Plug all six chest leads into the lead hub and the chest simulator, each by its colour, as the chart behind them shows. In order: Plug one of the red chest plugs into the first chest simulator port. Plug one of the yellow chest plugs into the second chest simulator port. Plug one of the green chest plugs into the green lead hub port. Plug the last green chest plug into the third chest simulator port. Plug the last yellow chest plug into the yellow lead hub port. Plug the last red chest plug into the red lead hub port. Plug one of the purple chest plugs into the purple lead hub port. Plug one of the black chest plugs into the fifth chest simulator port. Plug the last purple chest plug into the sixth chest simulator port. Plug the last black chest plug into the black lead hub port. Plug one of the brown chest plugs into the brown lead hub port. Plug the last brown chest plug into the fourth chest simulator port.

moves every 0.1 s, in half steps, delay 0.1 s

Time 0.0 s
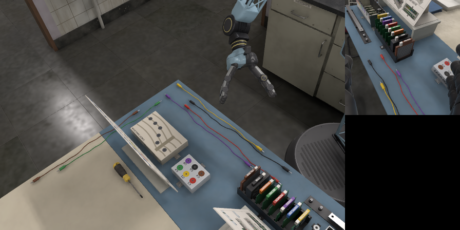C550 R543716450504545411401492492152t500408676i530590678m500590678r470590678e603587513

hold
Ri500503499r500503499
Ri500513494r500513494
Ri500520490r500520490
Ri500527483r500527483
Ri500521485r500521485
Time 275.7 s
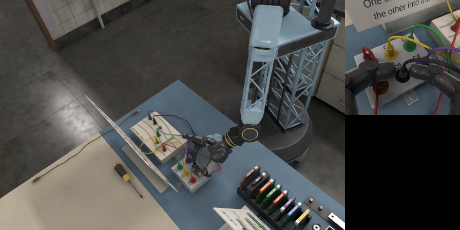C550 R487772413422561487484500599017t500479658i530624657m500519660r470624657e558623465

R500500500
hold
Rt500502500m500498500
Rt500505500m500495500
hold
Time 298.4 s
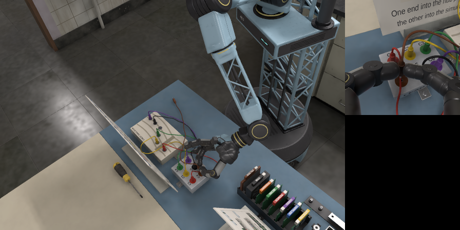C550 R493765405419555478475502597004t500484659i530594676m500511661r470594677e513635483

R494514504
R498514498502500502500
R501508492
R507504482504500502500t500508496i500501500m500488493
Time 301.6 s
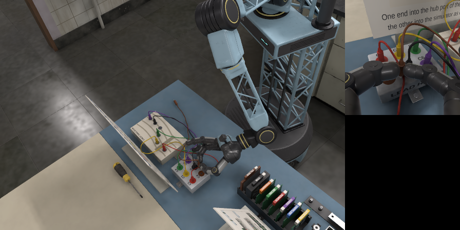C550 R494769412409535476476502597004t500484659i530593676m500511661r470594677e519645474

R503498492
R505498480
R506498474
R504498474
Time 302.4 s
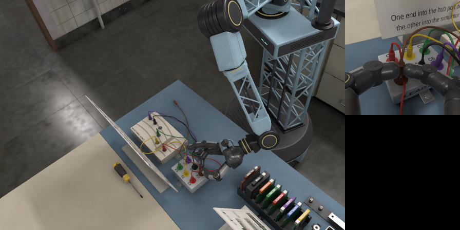C550 R495769406409535477476502597004t500484659i530593676m500511661r470594677e521646472

hold
R502500500
hold
R502500498
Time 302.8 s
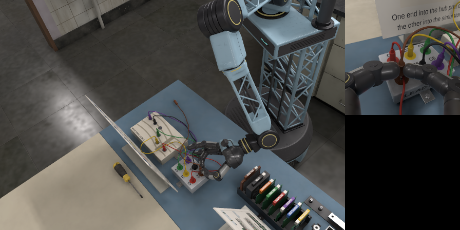C550 R495769406410536476475502597004t500484659i530594676m500511661r470594677e521646472

R499498492504500500500
R501498484508500497500
R499498482510500495500
R497500486508500494500
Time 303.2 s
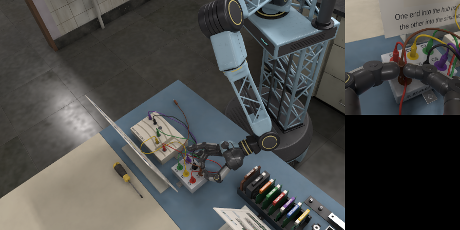C550 R495769403410538478475498597004t500484659i530594676m500511661r470594677e522645472

R496502494
R494500500
R495500508498500500500
R495500512494500502500
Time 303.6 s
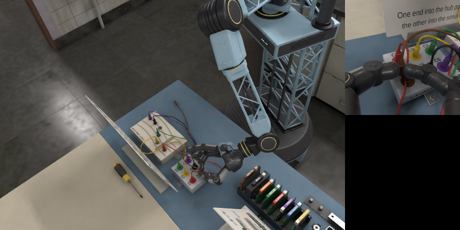C550 R494769403411540479476498597004t500484659i530594676m500511661r470594677e521645472

R497502514492498504500
R501502514492498506500
R503500512494500506500
R506500508496502504500
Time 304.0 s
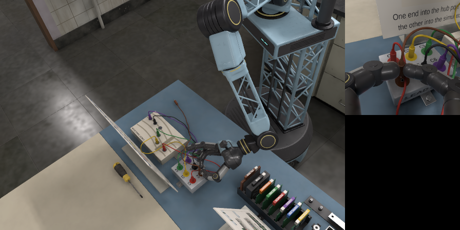C550 R494769405410536476475501597004t500484659i530594676m500511661r470594677e521646472

hold
R504500500
hold
hold
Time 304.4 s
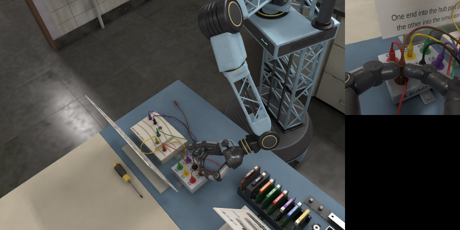C550 R495769406409534476476502597004t500484659i530594676m500511661r470594677e521646472

hold
R500500502
hold
R500504502
R500508502
R500510502
R500510500t500508495i500501500
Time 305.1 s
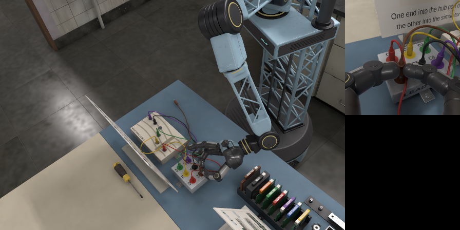C550 R495770406409534476476502597004t500484659i530594676m500511661r470594677e522647471

R500512500t500510494m500486491
R500512500t500511493m500484490
R500508500t500512493m500482489
Rt500513492m500480488
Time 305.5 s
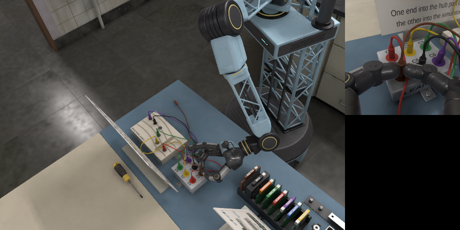C550 R495772406409534476476502597004t500484659i530595676m500511661r470594677e522649471

Rt500515491m500478486
hold
Rt500514491r500501499
Rt500510493i500507496m500485490r500508496
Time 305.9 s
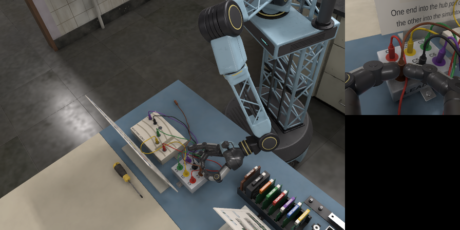C550 R495772406409534476476502597003t500484659i530595676m500511661r470594677e522649471

Rt500501497i500517491m500498496r500517491
Rt500495500i500522487m500507499r500522487
Rt500494500i500519487m500508500r500518488
Rt500495500i500513489m500508501r500513490
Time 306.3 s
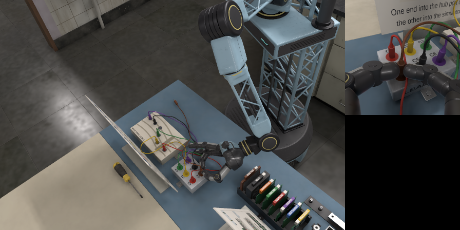C550 R495772406409534476476502597008t500482658i530614666m500514659r470614666e522649471

Ri500508493m500504501r500509493
Rm500501500
hold
R498498500502500494500
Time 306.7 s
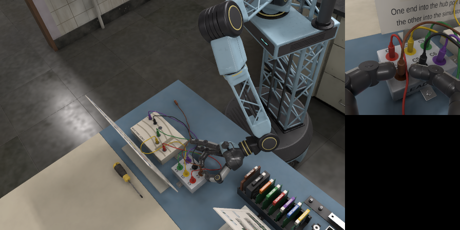C550 R495772406409534476476502597017t500479658i530624657m500519660r470624658e522649471

R496498498505500486500
R494496498507500478500
R494498496508498473500
R494496496508498475500
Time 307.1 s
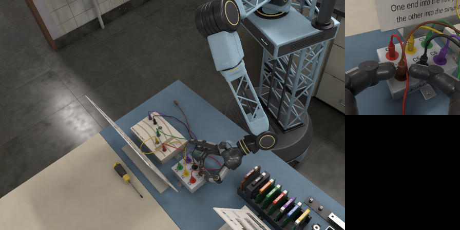C550 R494772405414546478476501597017t500478658i530624657m500519660r470624658e517644476

R494496496507500478500
R496498498505500480500
R494496498505500484500
hold
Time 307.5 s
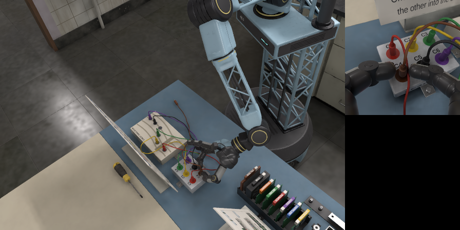C550 R494772405421558480476501597017t500478658i530624657m500519660r470624658e513640480

hold
R502502500
hold
Rt500502500m500498500
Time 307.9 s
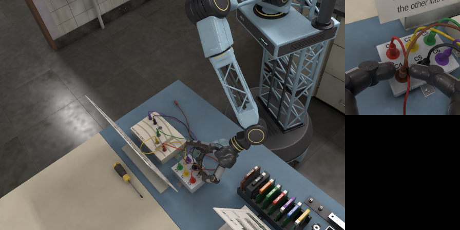C550 R493772405423561481476500597017t500478658i530624657m500519660r470624658e512639482

Rt500506500m500495500
R502500502
Rm500495500
Rt500499500m500499500
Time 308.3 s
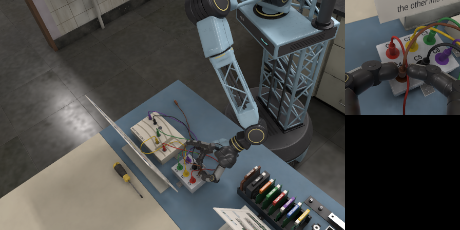C550 R493772405423561481476500597009t500483658i530624657m500516660r470624658e512639482

Rt500504498i500497503m500492496r500499500
Rt500509495i500494505m500484491r500496503
R502500498t500513492i500493506m500479487r500493506
R502498498i500492506r500493505
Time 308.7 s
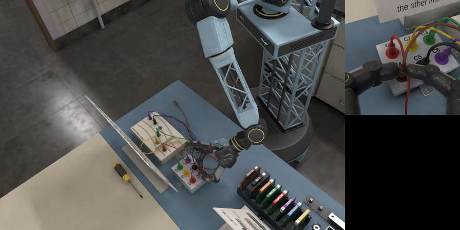C550 R493772405423561481476500597006t500484657i530619661m500514660r470616664e512639482

Ri500492506r500495504
Ri500492506m500479488r500495503
Ri500492505r500494504
Rt500511494i500492505
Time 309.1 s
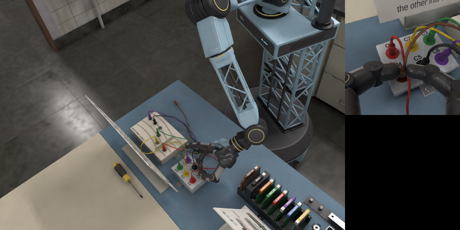C550 R493772405423561481476500597006t500485657i530610668m500514660r470609669e512639482

Ri500492505r500494504
Ri500492505
Rt500512493i500492504
hold
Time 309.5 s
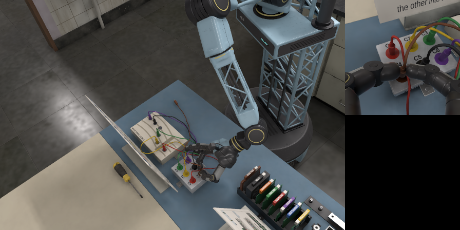C550 R493772405423561481476500597005t500485657i530600674m500514660r470604673e512639482

Ri500496502r500500499
Ri500496502
R500498500m500478487r500499500
R500500498r500495502
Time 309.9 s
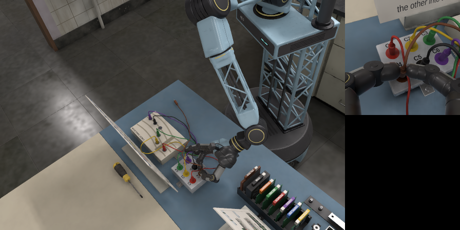C550 R493772405423561481476500597005t500485657i530597676m500514660r470603673e512639482

R500506498r500494503
R500512498
R500516498r500495502
R502520498500498498500
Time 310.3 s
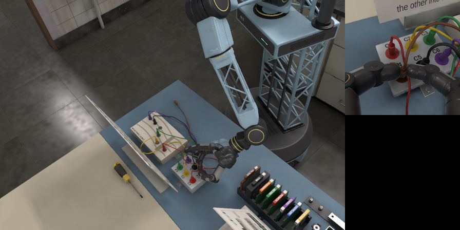C550 R493773405423561481476500597005t500486656i530596676m500514660r470598675e512639481

R502520500
R500520500
R502516500
hold
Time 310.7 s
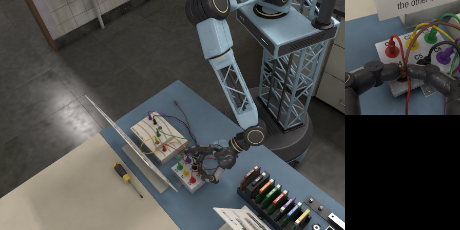C550 R493774405423561481475500597005t500486656i530596676m500514660r470595676e512640481

hold
R504510498
R504506498
R502502498
R502498500
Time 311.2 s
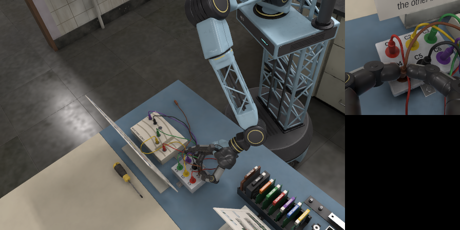C550 R493774405424562481475500597005t500486656i530596676m500514660r470595676e512640481

R502498498
R502498498
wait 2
R502498500t500510494i500502499m500480488r500503499
Rt500503498i500513493m500490494r500513493
Rt500496500i500521487m500501498r500521488
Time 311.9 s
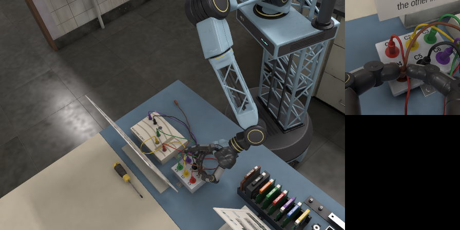C550 R493774405424561481475500597006t500485657i530600674m500514660r470599674e512640482

Rt500494501i500521486m500505499r500525483
Rt500494501i500516489r500518487
R500500500i500511492m500504500
Rm500501501
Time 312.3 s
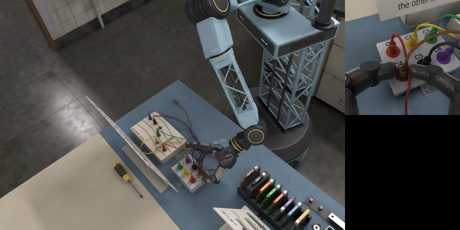C550 R493773405424562480475500597017t500479658i530623659m500519660r470624658e512640482

Rt500499500
R506496504
R518486505
R526480506i500502498
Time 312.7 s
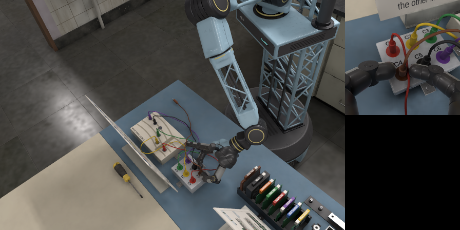C550 R495772405424562480475500597018t500478658i530623659m500519660r470625657e512638482

R531478508
R522484507
R510492503
Rt500501500i500503497
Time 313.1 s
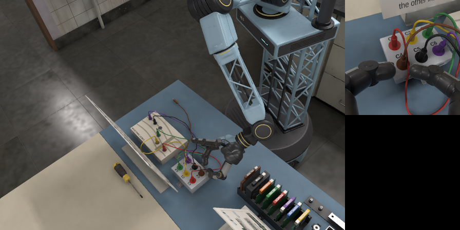C550 R500769406424561480475500597018t500478658i530623659m500519660r470625657e514636482

hold
hold
R513474485
R526448470
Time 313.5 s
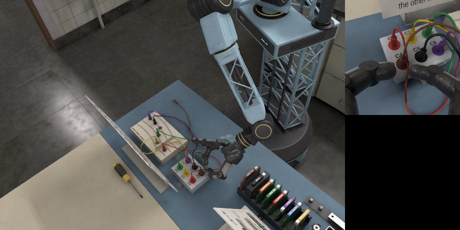C550 R500769406424562480475500597017t500479657i530622659m500519660r470625657e514636482

R540424465504496500500
R542416471510492499500
R544420491516484499500e519440523
R543434511522476499500
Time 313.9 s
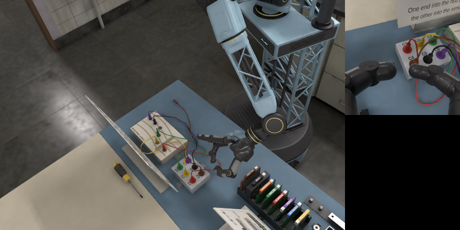C550 R510751400425563479469494595017t500479657i530622659m500519660r470625657e521623484

R534452530526472498500
R526468538528472498500
R521480545526474498500
R511486551526474498500
